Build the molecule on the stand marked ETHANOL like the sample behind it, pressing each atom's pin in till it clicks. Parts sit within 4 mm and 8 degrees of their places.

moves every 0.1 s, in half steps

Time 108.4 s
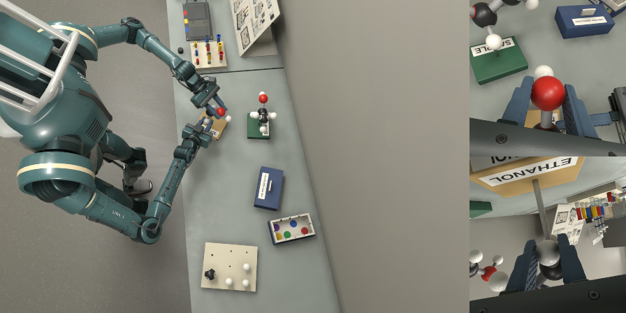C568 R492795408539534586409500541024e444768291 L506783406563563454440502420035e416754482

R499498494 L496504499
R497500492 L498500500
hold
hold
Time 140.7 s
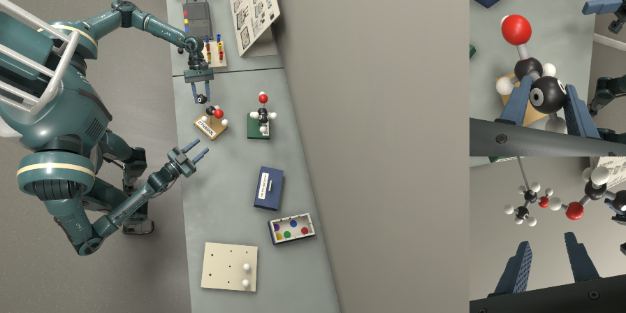C568 R490781372573501568432503573040e393784286 L486782419510565424401499485037e410743491

R541490413441508468500 L514496512500560498500
R541490411439506468500 L516498509500558498500
R539494412440506470500 L514498508500552498500
R538494410440504470500 L509498506500544498500
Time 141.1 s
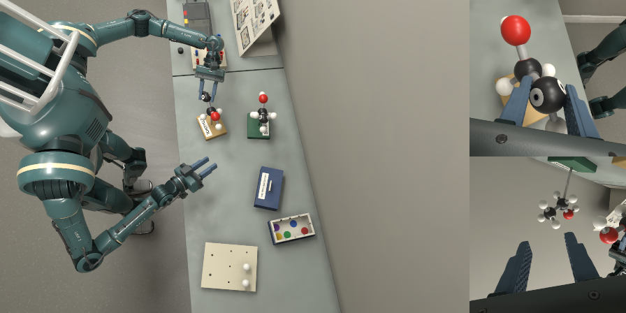C568 R498780353578513562441549564040e397778272 L489782421481564426403499525037e426744482

R536496408440502470500 L507498505500532498500
R535498404438500473500 L505500503500520500515
R533502404438498475500 L502500502500510500500
R531502405438496475500
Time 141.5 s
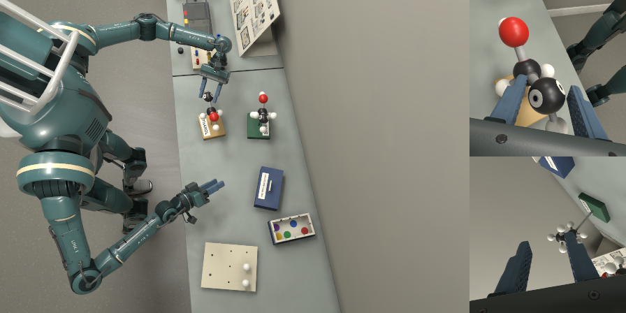C568 R505780334581523554454582534040e403765257 L490782422471564429407500537052e433743476

R531506405438492475500
R531510403437492477500 L500502502500500500500
R529510401437490477500 L503496506
R527512402437488479500 L504490511
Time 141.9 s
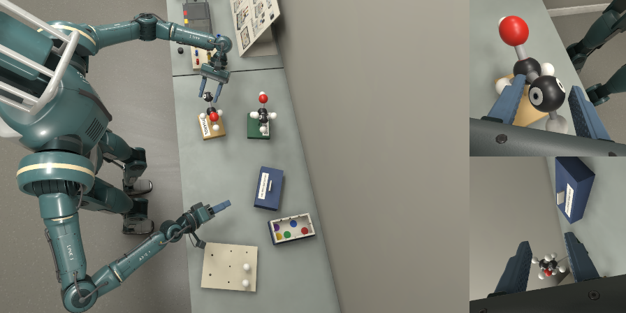C568 R511781313582532547469594490040e407748245 L491781422471564429407500537052e433742476

R525516402437486479500 L509480525500498500500
R525518402438484481500 L511472539500494500488
R521522403438482483500 L509472549500480500500
R520522401436480483500 L502478557500464500500
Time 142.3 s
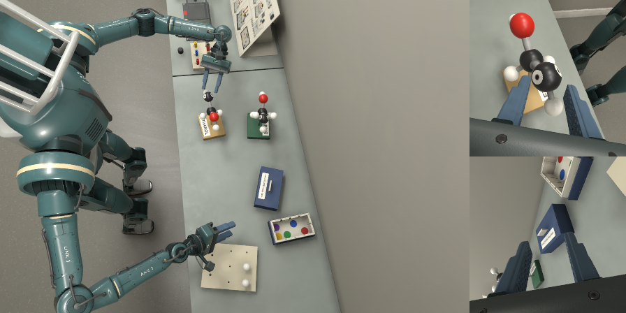C568 R516785293582541540485583447040e410734240 L493776430478564427404500528040e432740479

R517526403436478483500 L490492559500450500500
R517528403438476485500 L484500556500440500500
R515532406439476487500 L483504542500450500500
R513532404439474489500 L489502528500466500500
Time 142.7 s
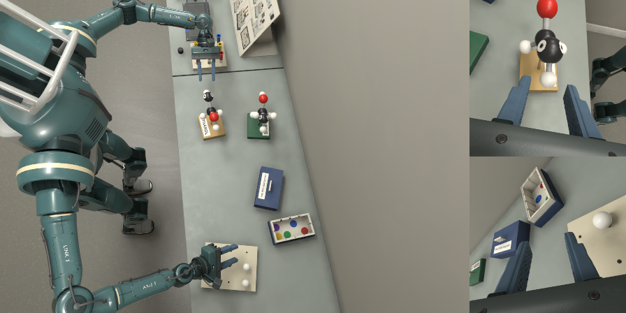C568 R520791273581549534505551414040e412728239 L490776441506565424400500492040e414739492

R511534404441470488500 L494502513498482500500
R509534407441470490500
R505534416448472491500
R505526430454474494500
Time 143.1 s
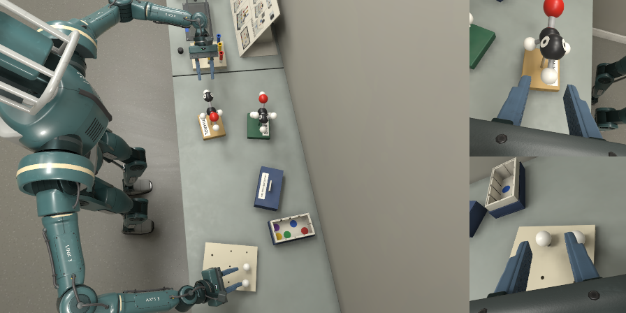C568 R521798254577556530527514405040e413730239 L489776442510564424401500487040e409738494

R503522449467480496500
R504512467479488498500
R501508484490494500500
hold
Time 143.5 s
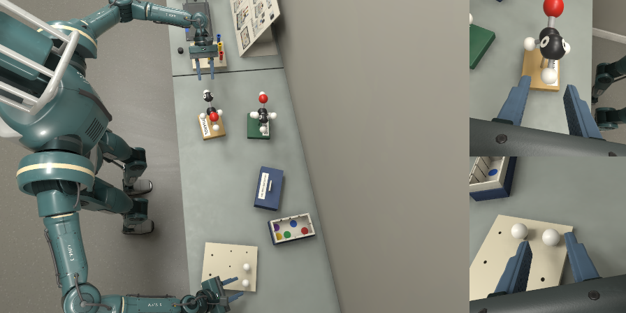C568 R522801248575559528535500406040e415732240 L489776442510564424401500487040e410738494

hold
hold
R504506501 L499506496500498500500
R511514504 L500514490500494500500
R520526507 L498526480500488500500
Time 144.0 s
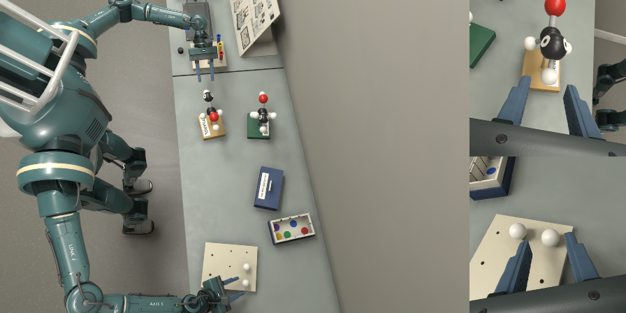C568 R523803249576559528535500406040e416734241 L489778440512564424401500484040e409739494

R526534507 L499534472500486500500
R526538509 L500538467500486500500
R526534511500502498500 L502534469500490500500
R524528510 L503528473
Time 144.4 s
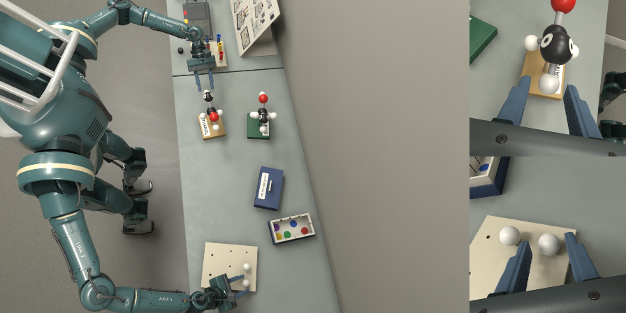C568 R529810251576559528534500406040e421742246 L489785434518564425403500476040e407741493

R522522508 L506522477500498500500
R515514505 L505516483
R509508502 L504510489
R504502499 L501504494
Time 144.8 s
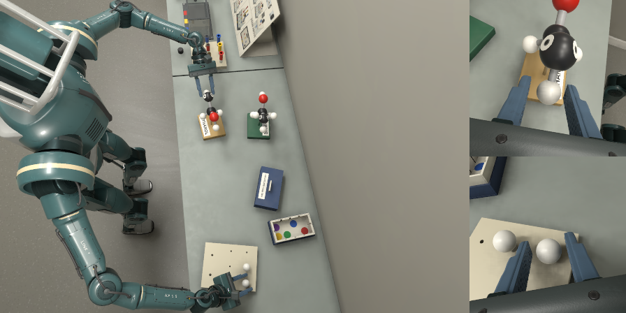C568 R532812252576559528534500406040e424746249 L490788431519564425403500475040e408744492

hold
hold
hold
R500502500500500500484 L500500500500500500460
hold
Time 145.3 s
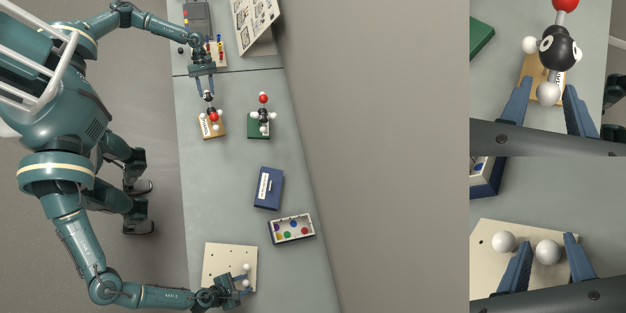C568 R532813252576559528534500406033e424746249 L490788430519564426403500475032e408744492

hold
hold
hold
hold
R500496500
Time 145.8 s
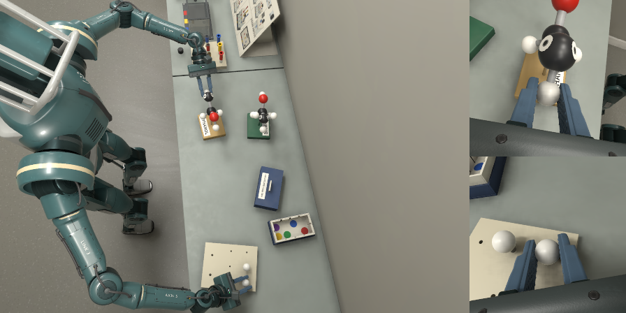C568 R532813252576559528534500406026e424746249 L490788430519564426403500475024e408744492

R500492500
R500480500
R500462502
R502446510500498502500
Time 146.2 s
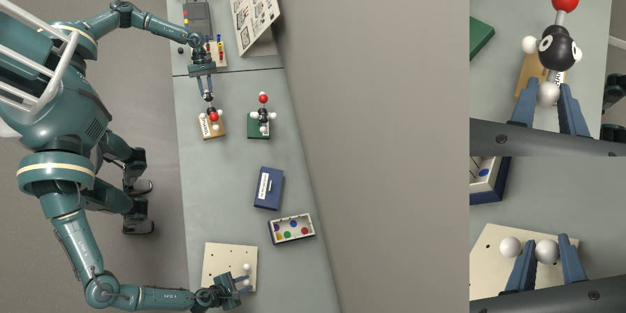C568 R532807252576559528534500406026e423743247 L490788430519564426403500475024e408744492

R501436526501496506500
R498434553500494510500
R495442582500492512500
R491454605501492516500
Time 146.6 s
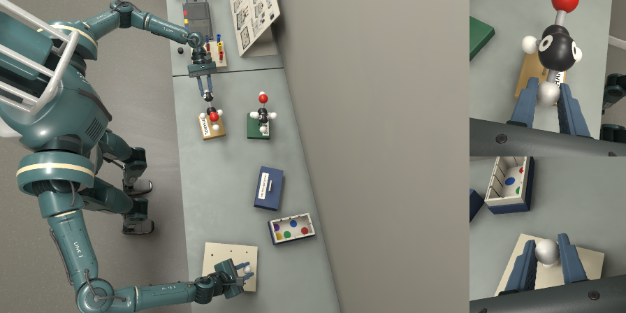C568 R531795265570564531539502408026e423730243 L490788430519564426403500475024e408744492

R489462620502490520500e527460501
R489464626502488522500
R487464630502488522500
R483466631502488522500
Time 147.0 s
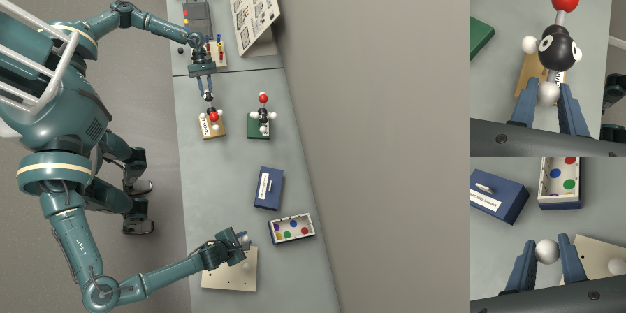C568 R528787291557573537545509411026e429725244 L490788430519564426403500476024e408744492

R481466632502488522500
R481466632502488522500
R481466628502488522500
R477468630502488522500
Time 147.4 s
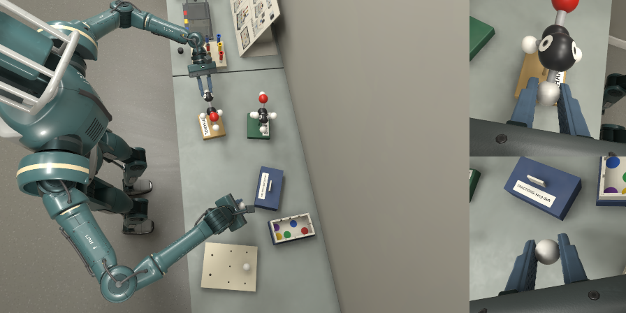C568 R524780318542581542550518416026e439725250 L490788430519564426403500475024e408744492

R475470631500488522500
R473470631500488522500e566494559
R473470629502488522500e568492569
R471472629502488522500e565494576
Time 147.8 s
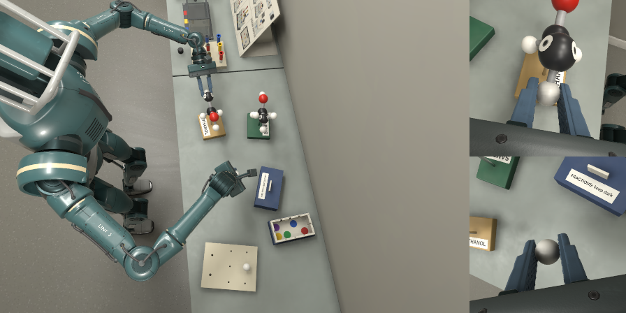C568 R518774345525586545554527420026e453725262 L490788430519564426403500475024e408744492

R469474630502486522500e562496584
R467474630502486522500
R467476628502488522500
R467476628502488522500
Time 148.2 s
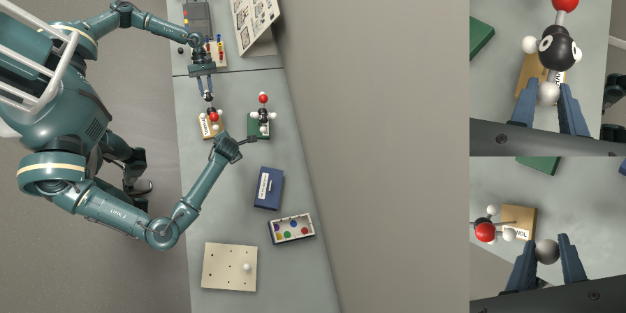C568 R513770369509588547556535425026e465724281 L490788430519564426403500475024e408744492

R465474629502488522500
R465474629502488524500
R462476627502486524500
R463476621502486522500
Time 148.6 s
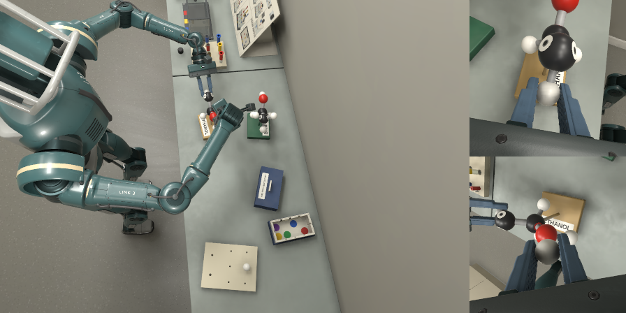C568 R504764398487587548556547431026e472723305 L490788430519564426403500476024e408744492

R467478608501490518500
R475482584503492514500
R484488556502494510500
R491494530
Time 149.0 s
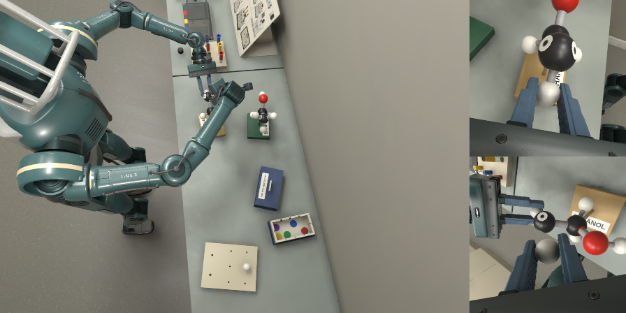C568 R499761414476585547555552435026e471721325 L490788430519564426403500475024e408744492

hold
hold
hold
hold
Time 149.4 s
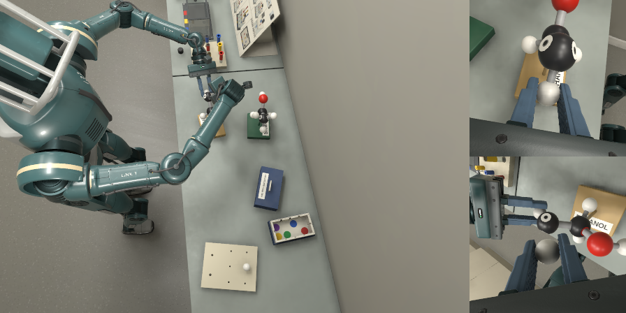C568 R499760415476585548555552435026e471721326 L490788430519564426403500475024e408744492

R506508509500500500490
R510516523500500500490
R517528538500500500490
R521536547
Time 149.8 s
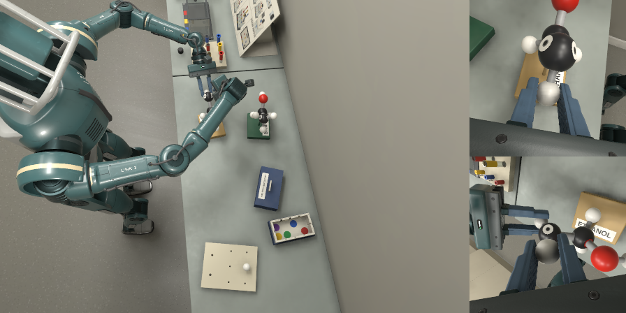C568 R502765420475584548555553435024e470721333 L490788430519564426403500475024e408744492

R519540549
R514538542
R505528528
R497520515
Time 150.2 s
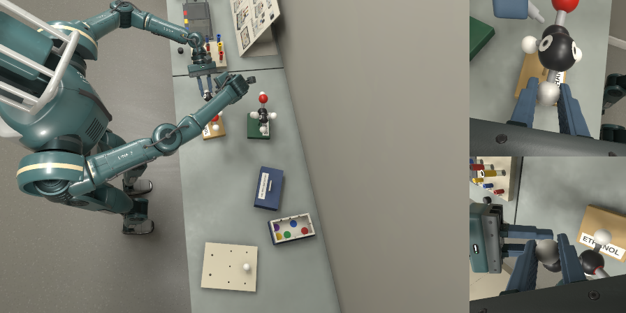C568 R504771427475584548555553435024e463721349 L490788430519564425403500475024e408744492

R493514507
R493512505
R492512503
R491512504
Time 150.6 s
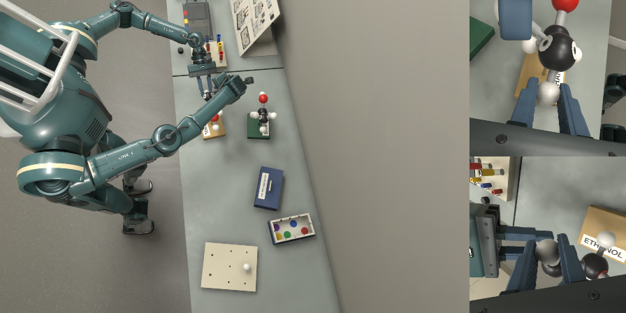C568 R502774429476585548555552435024e463723349 L490788430519564426403500475024e408744492

R492510501
R492508499
hold
R496502499
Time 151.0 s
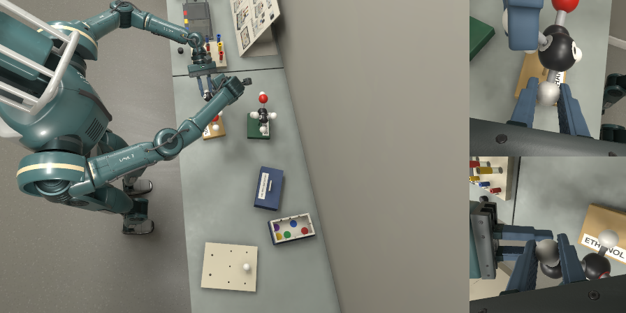C568 R501775429476585548555552435024e464725347 L490788430519564426403500475024e408744492

hold
hold
R494504499 L504502499
R487508496 L510506500
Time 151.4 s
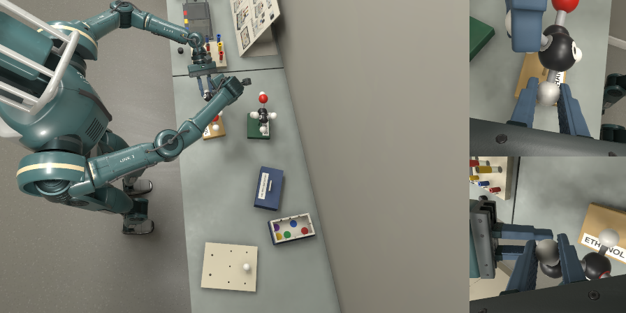C568 R500776429477585548555552435024e464725346 L490788430518564425403499476024e408744492

R483512495 L516508499
R477518494 L520512500
R469522496 L524514500
R465524496 L527514501
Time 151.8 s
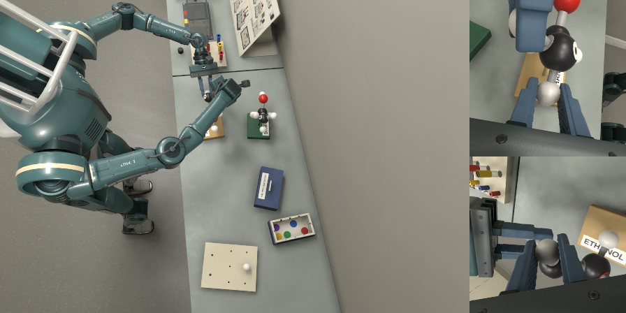C568 R500776427480584550554552434024e466726341 L491788430515563424402499480024e411745490

hold
hold
hold
R471520507 L520512507
R479514510 L514510508
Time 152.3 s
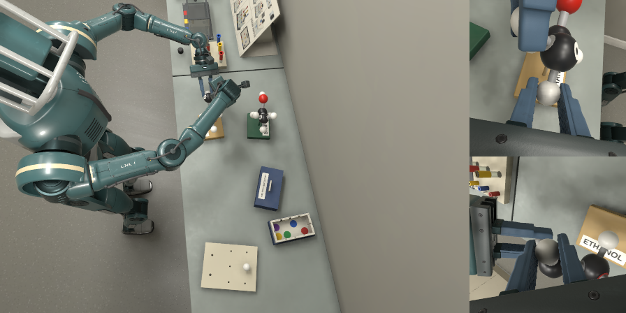C568 R500776427480585550554551434024e466727340 L491788429514563424402498480024e411745490

R488508510 L505506507
R494502511 L499504506
R498500509 L497502505
R501498506 L496502503
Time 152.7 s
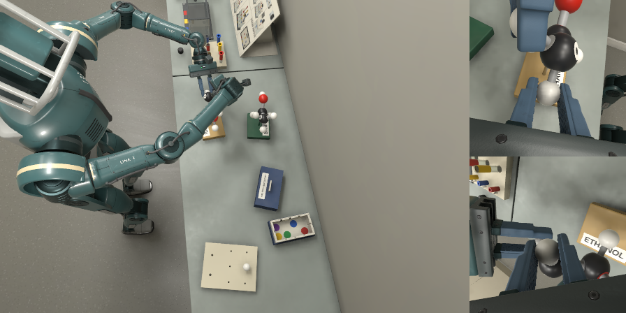C568 R500776428476585548556552435024e464725345 L491788430518564425403498476024e409744491

R503498504
hold
hold
R500498500
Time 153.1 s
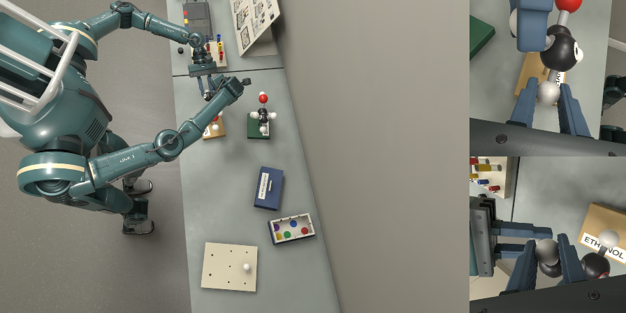C568 R500776428476585547556552435024e464725346 L491788431518564425403498475024e409744492

R500498498500502500516
hold
R500500500500502502500
hold
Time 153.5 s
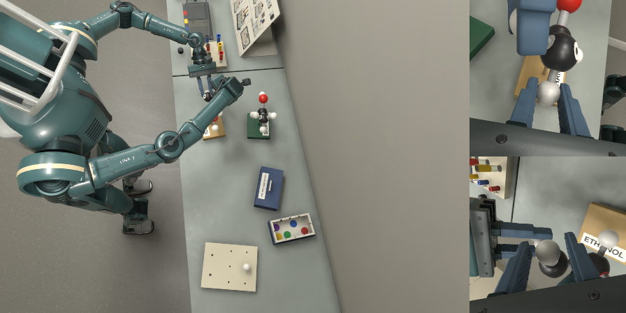C568 R500776428476585548555552435040e464725345 L490788430518564425403499475024e409744492

hold
hold
R501494496
R504486491
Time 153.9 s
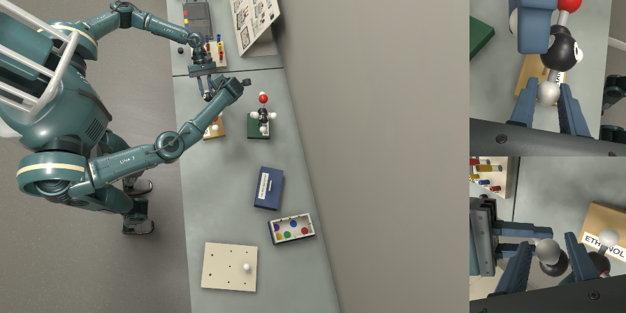C568 R500775428476584548555553435040e465725345 L490788430518564425403499475024e408744492

R509472482
R513462471500498498500
R512462453501494494500
R510472435502490489500
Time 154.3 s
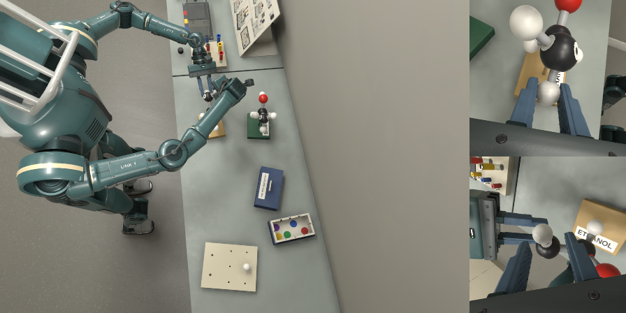C568 R502768420477585548558551437040e468723337 L490788430518564425403499475024e408744492

R506490411505484485500
R501506396508478478500
R498518380509476474500
R496522377511474472500
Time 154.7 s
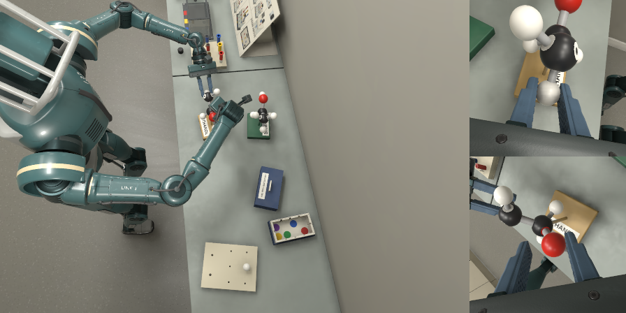C568 R503769398484585549574543449040e472726311 L490788430518564425403499475024e408744492

R493524375513476473500
R496524377515480473500
R498524376515486473500
R500526376514492475500
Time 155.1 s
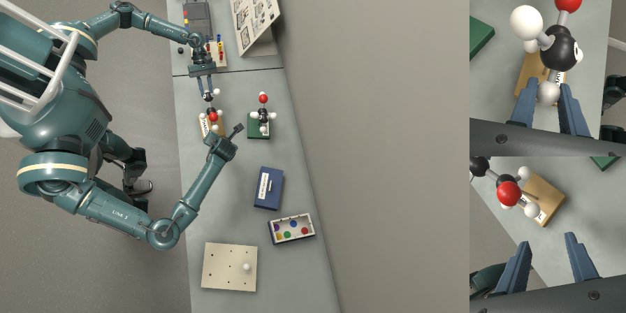C568 R502774372495582557588531463040e464731282 L490788430518564425403499475024e408744492

R504526377514498477500
R510528376514504477500
R516528377514510479500
R520530376513516481500
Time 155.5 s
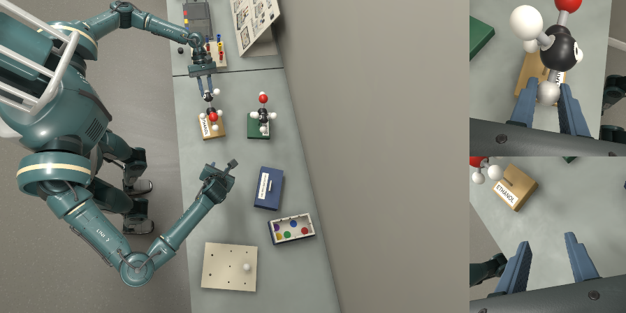C568 R504780347510575565590520462040e448734260 L490788430519564425403499475024e408744492

R524530378509522484500
R528530377509528484500
R530532377507530484500e434484453
R532534376505532485500e442480462
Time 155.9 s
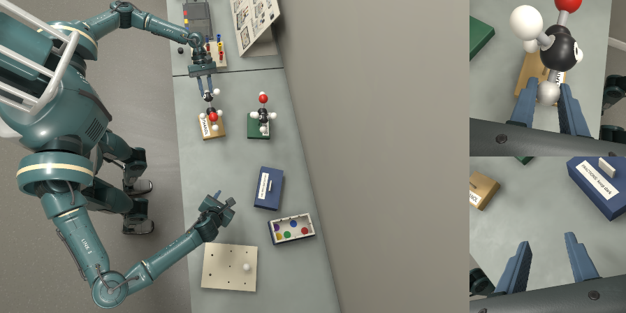C568 R510786321532569565583513446040e432732247 L490788430519564425403499475024e408744492

R534532376504534487500
R534532376502534487500
R533532372500536488500
R531534370500536488500
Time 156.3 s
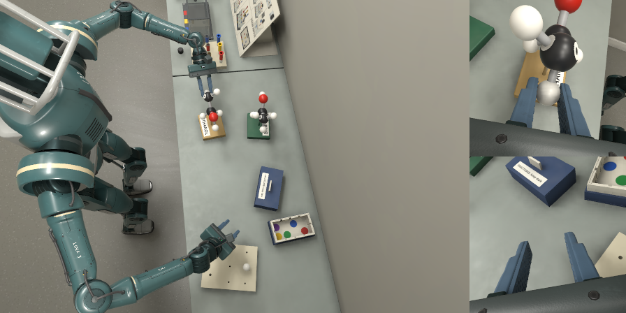C568 R517793295553564556568507427040e423729242 L490788430519564425403499475024e408744492

R527532371500536488500
R524530374498534490500
R520526387496532491500
R517522403497526492500
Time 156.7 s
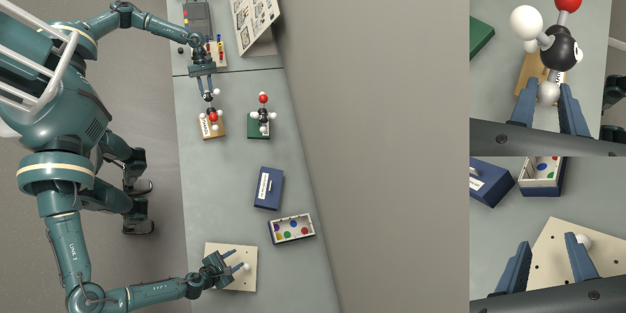C568 R522799270569560540549502413040e418730241 L490788430519564425403499475024e408744492

R512516431499520494500
R506510456499512496500
R502506479
hold
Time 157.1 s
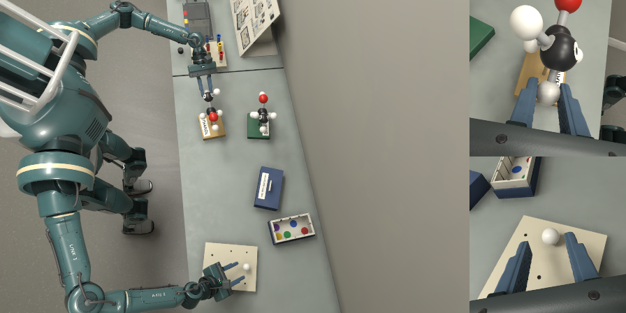C568 R523801261573559535543500410040e417732241 L490788430519564425403499475024e408744492

hold
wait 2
R505506503
R511514504
R518526509
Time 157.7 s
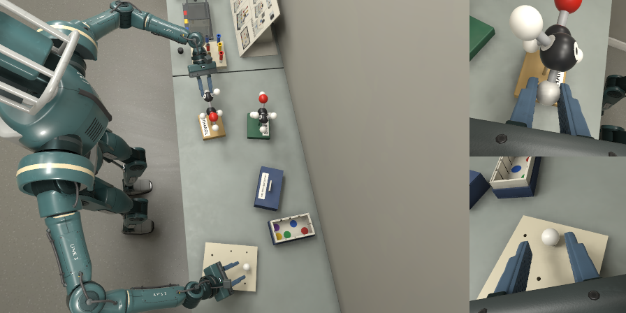C568 R524802262573559535543500410040e418734242 L490788430519564425403499475024e408744492

R525534512
R527538515
R529536513
R525530512
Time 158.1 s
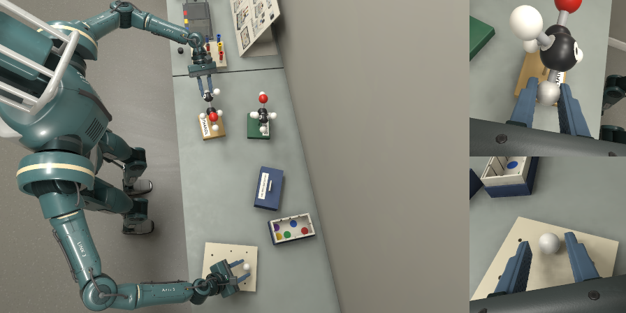C568 R529809264573559535543500410040e423741247 L490788430519564425403499475024e408744492

R520522511
R514514508
R509508504
hold
